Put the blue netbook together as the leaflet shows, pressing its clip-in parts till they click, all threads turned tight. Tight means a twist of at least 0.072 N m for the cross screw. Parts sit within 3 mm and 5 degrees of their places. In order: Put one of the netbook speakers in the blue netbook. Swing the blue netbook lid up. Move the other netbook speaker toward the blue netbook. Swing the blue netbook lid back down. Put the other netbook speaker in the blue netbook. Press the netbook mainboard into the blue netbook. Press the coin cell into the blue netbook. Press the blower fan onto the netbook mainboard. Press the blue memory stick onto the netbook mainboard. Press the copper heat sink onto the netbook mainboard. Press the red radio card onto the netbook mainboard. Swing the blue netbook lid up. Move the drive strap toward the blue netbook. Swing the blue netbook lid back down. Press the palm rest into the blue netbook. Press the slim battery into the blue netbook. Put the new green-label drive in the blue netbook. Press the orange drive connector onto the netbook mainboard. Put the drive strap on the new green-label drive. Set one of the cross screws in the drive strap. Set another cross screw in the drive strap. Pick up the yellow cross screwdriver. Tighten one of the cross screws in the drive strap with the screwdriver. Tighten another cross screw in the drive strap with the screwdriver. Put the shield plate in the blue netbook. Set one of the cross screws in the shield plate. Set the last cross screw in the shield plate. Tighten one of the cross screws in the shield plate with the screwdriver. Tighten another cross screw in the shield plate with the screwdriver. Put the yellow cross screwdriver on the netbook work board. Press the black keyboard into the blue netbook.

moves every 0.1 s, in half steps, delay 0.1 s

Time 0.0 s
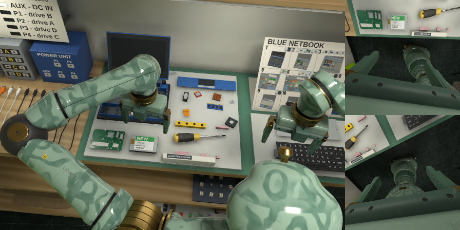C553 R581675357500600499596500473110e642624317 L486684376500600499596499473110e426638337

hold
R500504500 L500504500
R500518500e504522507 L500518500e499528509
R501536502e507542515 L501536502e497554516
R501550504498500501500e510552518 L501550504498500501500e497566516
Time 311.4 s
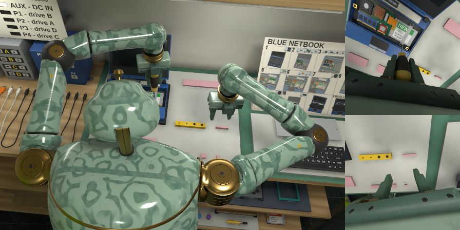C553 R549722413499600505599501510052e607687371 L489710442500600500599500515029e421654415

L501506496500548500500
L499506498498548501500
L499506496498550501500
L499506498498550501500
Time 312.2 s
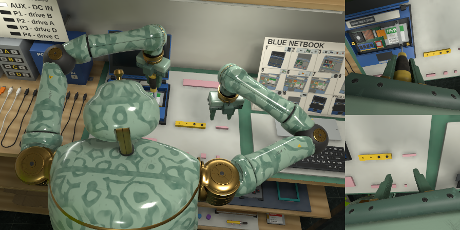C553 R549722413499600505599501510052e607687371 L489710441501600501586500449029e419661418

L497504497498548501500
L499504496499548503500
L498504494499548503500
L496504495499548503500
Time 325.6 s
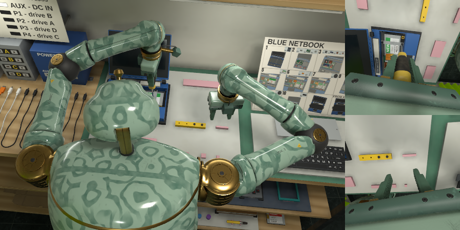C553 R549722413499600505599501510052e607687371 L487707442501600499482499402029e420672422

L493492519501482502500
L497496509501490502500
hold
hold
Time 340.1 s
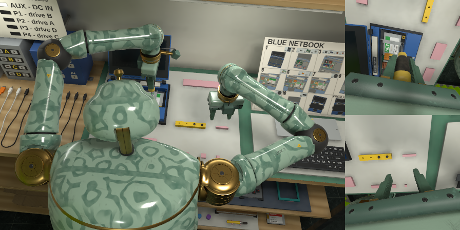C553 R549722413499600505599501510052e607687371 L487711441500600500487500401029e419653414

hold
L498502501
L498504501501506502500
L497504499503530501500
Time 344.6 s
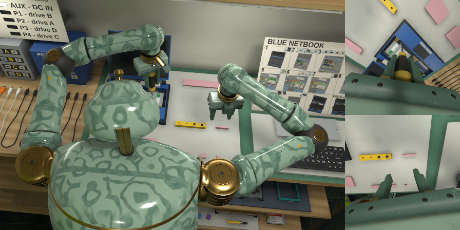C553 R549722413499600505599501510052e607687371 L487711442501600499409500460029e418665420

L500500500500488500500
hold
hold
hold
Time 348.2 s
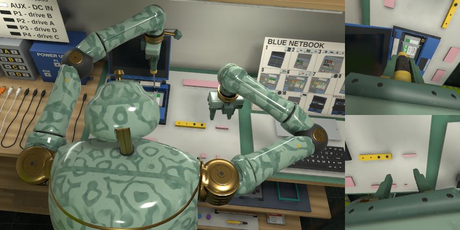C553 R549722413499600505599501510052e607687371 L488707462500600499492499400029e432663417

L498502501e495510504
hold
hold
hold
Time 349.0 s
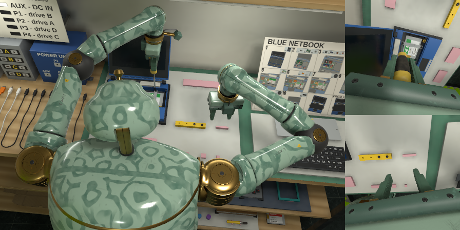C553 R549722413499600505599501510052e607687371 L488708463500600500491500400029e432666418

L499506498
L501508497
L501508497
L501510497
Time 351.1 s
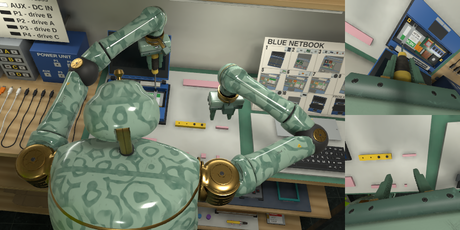C553 R549722413499600505599501510052e607687371 L489710464501600499402500480029e434675420

L503502501503606501500
L501502502502606499500
L500500500502604499500e505514503
L502500499502594499500e500506500
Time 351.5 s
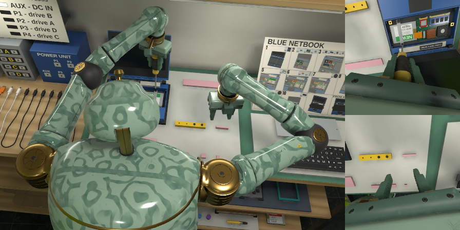C553 R549722413499600505599501510052e607687371 L489710464500600499421501562029e437680420

L502500499502580499500
L502500499502548499500
hold
L500500500
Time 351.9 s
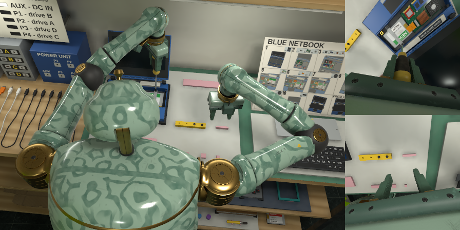C553 R549722413499600505599501510052e607687371 L489710464500600499450500587029e437680420

hold
L500498500502498499500
L500494500502484499500
L501490502502468499500
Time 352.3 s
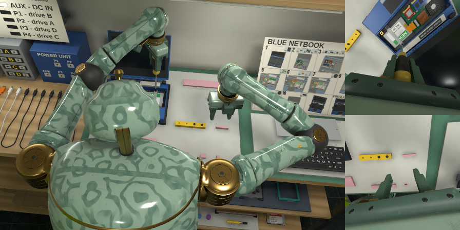C553 R549722413499600505599501510052e607687371 L489710464500600499449500586029e437680420

L501492502502448499500
L500494500502428499500
L498498501500412500500
L494498500499402498500
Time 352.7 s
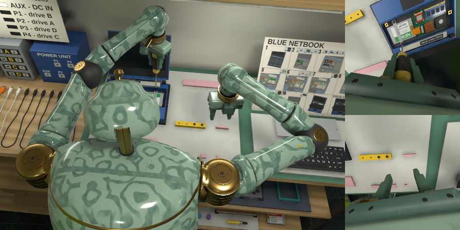C553 R549722413499600505599501510052e607687371 L489709464500600500417500556029e437678420

L492498496501396497500
L496496499500394500500
L499496496500396500500
L501498496500396500500
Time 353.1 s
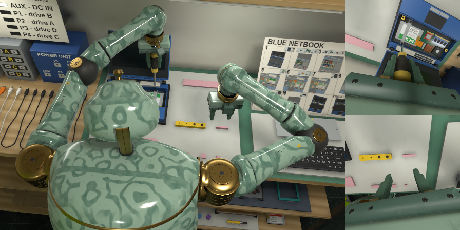C553 R549722413499600505599501510052e607687371 L488709464500600499401500483029e434674420

L497498497500396500500
L499496496500396500500e498470492
L499498496500396500500
L501498496500396500500
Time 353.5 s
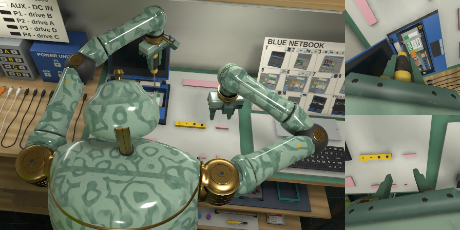C553 R549722413499600505599501510052e607687371 L488709463500600500441500419029e433669419

L501498496500394500500
L501498496500394500500e499492496
L501498497500396500500
L499498498500396500500e497500499
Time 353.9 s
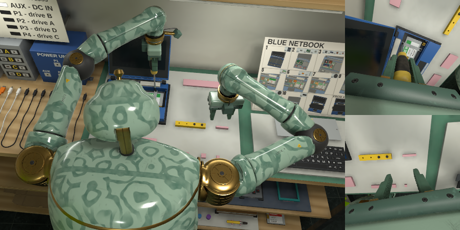C553 R549722413499600505599501510052e607687371 L489709463500600500514500401029e433665418

L501498496502396499500e494502502
L503498495502394499500e496502501
L503496497500394500500e503502497
L501498497499394498500e503502501
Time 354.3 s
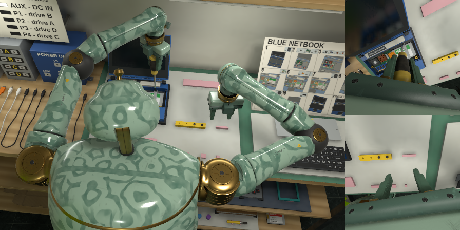C553 R549722413499600505599501510052e607687371 L489709462500600500585500447029e433665418

L501498502499396498500
L503500501500396500500e503502497
L503498501500394500500e506506500
L502498499500396500500e502504499
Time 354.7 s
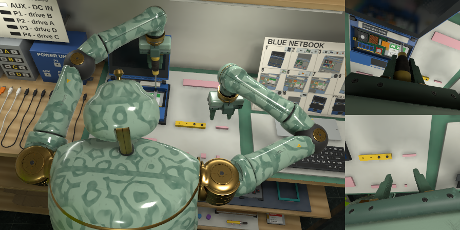C553 R549722413499600505599501510052e607687371 L490709463500600499598500521029e434665418

L499498498502406499500e499502503
L499500498502422499500
L502504499500452500500
L500508500500488500500
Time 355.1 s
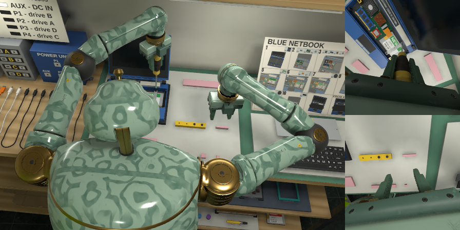C553 R549722413499600505599501510052e607686370 L490709463500600500573500568029e434665418

L499508498500530500500
L499504498499566498500
L499504498497590499500
L497502499497604499500
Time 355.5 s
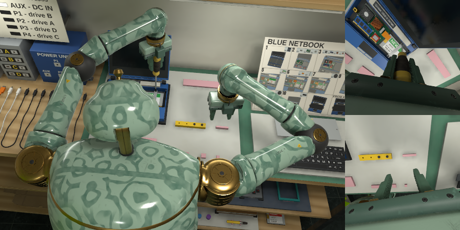C553 R549722413499600505599501510052e607686371 L489710463500600500589500545029e434667418

L501502496498608501500
L499502496498610501500
L499502496498610501500
L495502497497610499500
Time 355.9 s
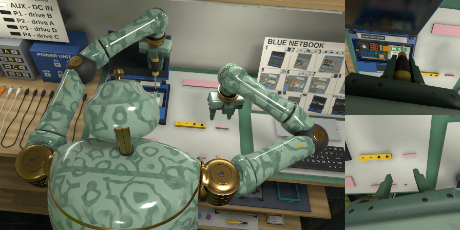C553 R549722413499600505599501510052e607686370 L489710463500600501592500460029e433673420

L495502497498610501500
L495502497498610501500
L496502499499610503500
L496502499499610503500
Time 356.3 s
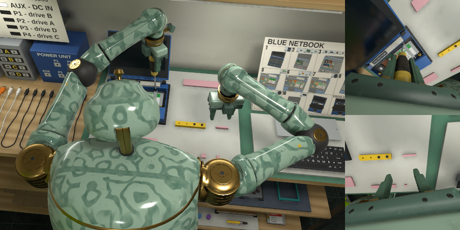C553 R549722413499600505599501510052e607686370 L489710463501600501545500410029e433676421

L496502501499610503500
L496502501499610503500e511510501
L497502503499610503500e506502498
L496502501501610502500e503500501
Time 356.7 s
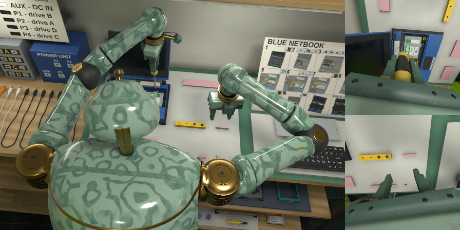C553 R549722413499600505599501510052e607687371 L489710463501600500458500409029e435680421

L497502503501610502500e504502499
L497502503501610502500e506502498
L501502504501608504500e507500496
L501502502503608503500e504498499
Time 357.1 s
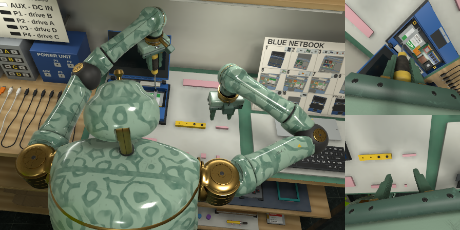C553 R549722413499600505599501510052e607687371 L489710464501600499406501467029e436680420

L501502502503610501500e502500499
L499502503502610499500e501502502
L499502503502610499500e503506501
L503502501503608501500e502504499
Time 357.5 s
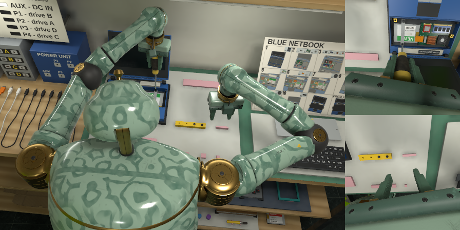C553 R549722413499600505599501510052e607687371 L489710464501600499410501544029e437680420

L503502501503598501500e502500499
L501502502502582499500
L500502500502550499500
L501502502502520499500
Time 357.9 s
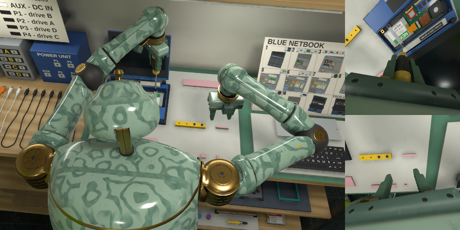C553 R549722413499600505599501510052e607687371 L489710464500600499447501585029e437680420

hold
hold
hold
L501496502502484499500
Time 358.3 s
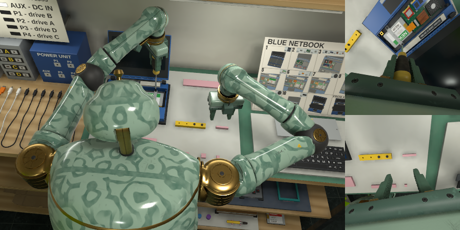C553 R549722413499600505599501510052e607687371 L489710464500600499451501587029e438680420

L501492502502466499500
L497492499504444499500
L497494499504428499500
L497496499502412499500
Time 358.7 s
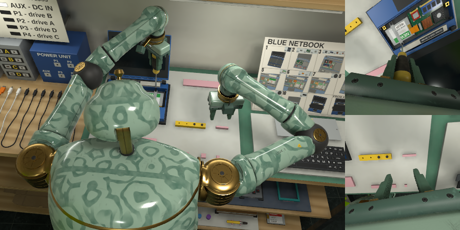C553 R549722413499600505599501510052e607687371 L489709464500600500427500568029e437679420

L498498501500402500500
L497498499500398500500
L497498497500396500500
L497496497500394500500
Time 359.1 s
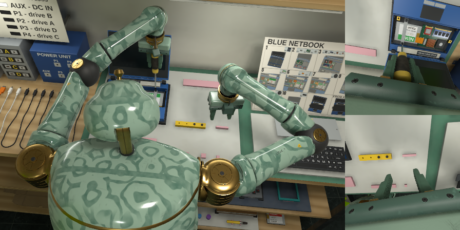C553 R549722413499600505599501510052e607687371 L489709464500600500400500503029e435675420

L497496499500396500500
L497498499500396500500
L499498496500394500500e491472492
L501498496500396500500
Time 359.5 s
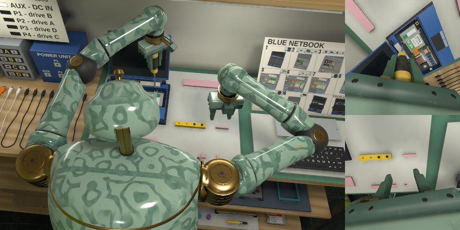C553 R549722413499600505599501510052e607687371 L488709464500600500434500425029e433669419

L500496494502396499500
L500498494502396499500
L496498495499396498500e497486499
L499498496499396498500e498498501
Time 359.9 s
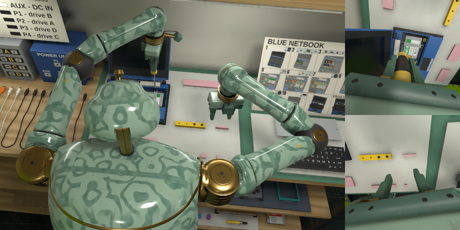C553 R549722413499600505599501510052e607687371 L488709463500600500495500400029e432665418

L501498497500394500500e504502501
L503500497500396500500
L504498499500396500500e503500497
L501498497500396500500e503506501
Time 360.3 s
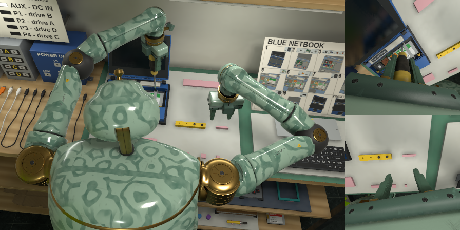C553 R549722413499600505599501510052e607687371 L489709463500600500573500432029e433665418

L502498499500394500500
L503496497502394499500e500502500
L503498497502394499500
L501500502499394498500e500506500
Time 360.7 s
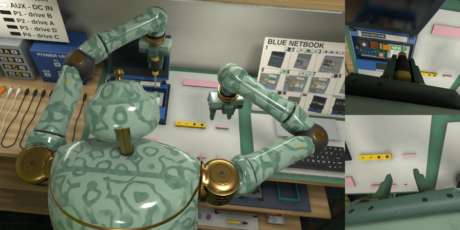C553 R549722413499600505599501510052e607687371 L489709462500600500600500502029e433665418

L501498502499396498500
L503498501500406500500e504506499
L501498502500420500500
L500506500500452500500
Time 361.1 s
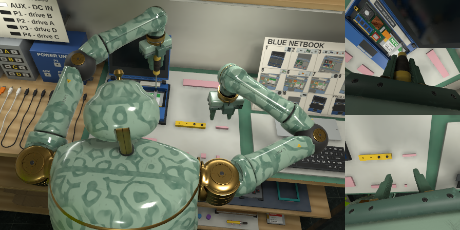C553 R549722413499600505599501510052e607687371 L490709463500600500580500560029e434665418

L497508497502488499500
L499508498500532500500
L497508499498566501500
L499508498499590503500
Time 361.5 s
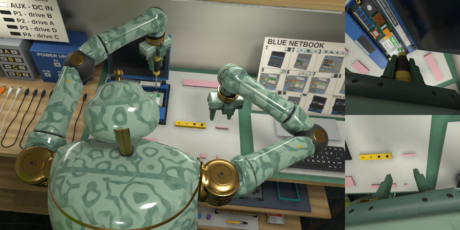C553 R549722413499600505599501510052e607687371 L490709463501600500585499553029e434667418

L498508494501604502500
L496508499498610501500
L496510499498610501500
L496510499498610501500
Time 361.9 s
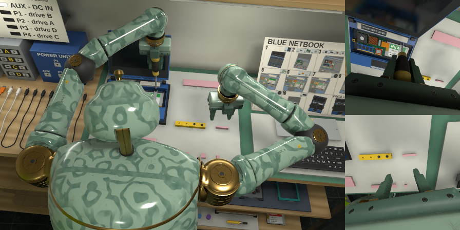C553 R549722413499600505599501510052e607687371 L489709463501600500599499489029e433670419

L496510499501610502500
L496510501499612503500
L497510503499610503500
L496510501501610502500
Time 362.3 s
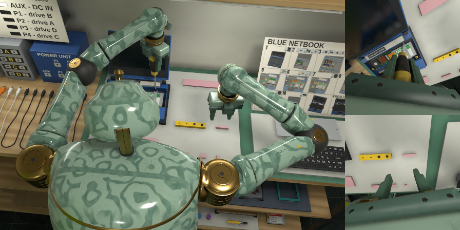C553 R549722413499600505599501510052e607687371 L489709462501600500561500421029e433675420

L494510502500612500500
L495510504500612500500
L497510503501610502500e507516502
L499510504501610502500e506508498
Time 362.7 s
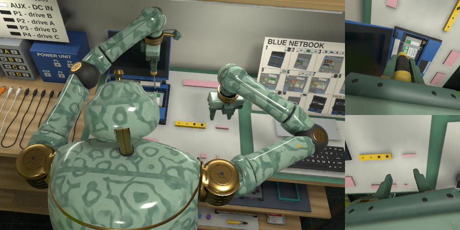C553 R549722413499600505599501510052e607687371 L488709463501600500477500403029e434680421

L499510504501612502500e506506500
L501510504501612502500e506510500
L501510504501610502500e502506499
L499510504500610500500e500504500
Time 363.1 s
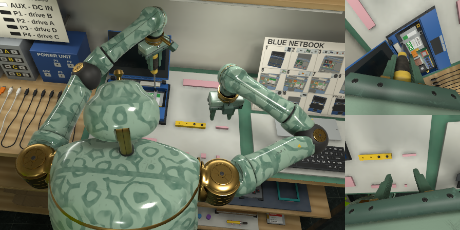C553 R549722413499600505599501510052e607687371 L489709463500600500414500448029e436680420

L501510502500610500500e498506501
L501510502500612500500e503506503
L504510501501610502500e504508501
L503510501500610500500e504508501
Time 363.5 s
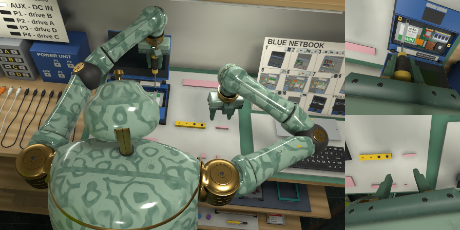C553 R549722413499600505599501510052e607687371 L489709464500600500401500515029e436680420

L502510499500610500500e501508502
L503510501498600501500e499506498
L503510501498584501500e504510499
L503510501498552501500
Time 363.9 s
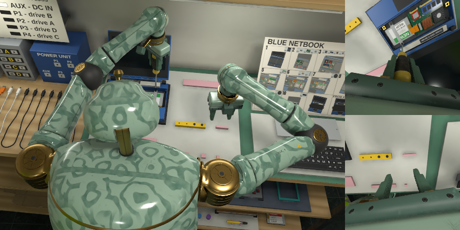C553 R549722413499600505599501510052e607687371 L489709464500600500437500578029e437680420

hold
hold
L498510501499502498500
hold
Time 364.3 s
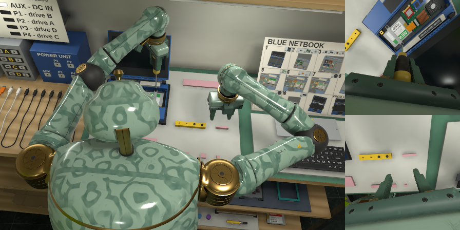C553 R549722413499600505599501510052e607687371 L490709464500600500449500586029e438680420

hold
L500504500500486500500
L500500500500468500500
L500500500500448500500
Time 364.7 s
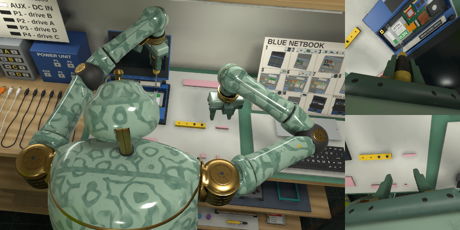C553 R549722413499600505599501510052e607687371 L489709464500600500443500582029e437680420

L498500501500430500500
L496500501500412500500
L495500497502400499500
L495500497502396499500
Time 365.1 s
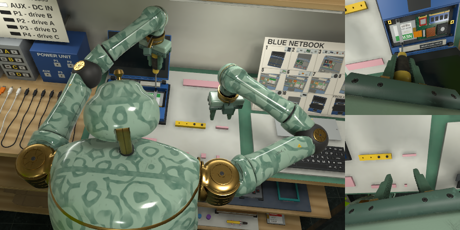C553 R549722413499600505599501510052e607687371 L489709464500600500405500531029e435676420

L496500499500396500500
L497500497500396500500
L497500497500396500500
L499500496500396500500
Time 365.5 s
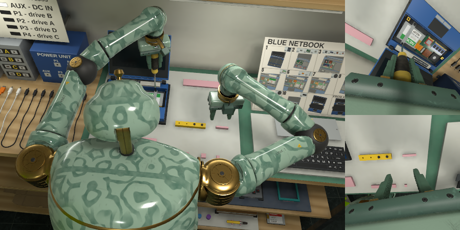C553 R549722413499600505599501510052e607687371 L488709464501600500406501465029e433673420

L499500496500394500500
L499500496500394500500e498472494
L501498496500396500500
L501500496500396500500
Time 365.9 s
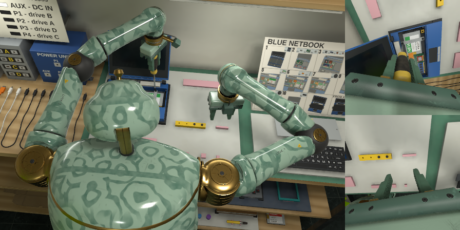C553 R549721413499600505599501510052e607686371 L488709463500600500458500409029e432668419

L501500497500396500500
L499498498499396498500e500494500
L501500497500396500500e503504501
L503498497500394500500e502502499
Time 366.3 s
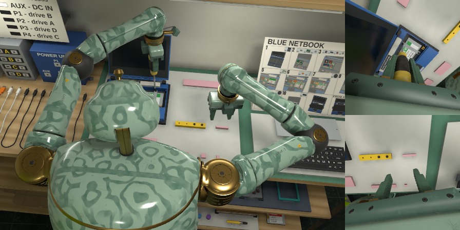C553 R549722413499600505599501510052e607687371 L489709463500600500542500409029e432665418

L504498499500394500500e501502497
L500500500499394498500e501504502
L502498499500396500500
L503496495502396499500e499498498
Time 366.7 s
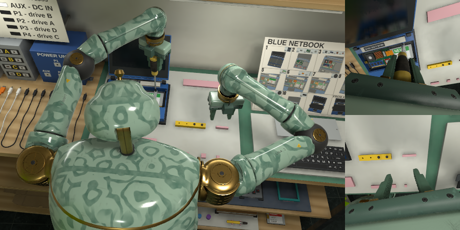C553 R549721413499600505599501510052e607687371 L489709463500600499590499456029e433665418

L503500495502396499500e499508504
L503500503500394500500
L503500503500396500500e505504496
L501498497502406499500e501506504
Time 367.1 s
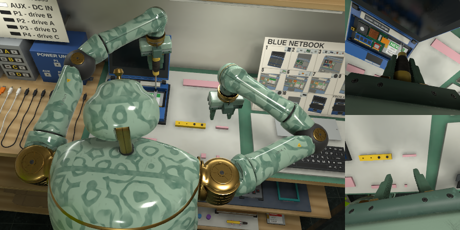C553 R549722413499600505599501510052e607686370 L490709463500600500595500531029e434665417

L497500503499420498500
L498504501499452498500
L502508499500488500500
L503506497500530500500
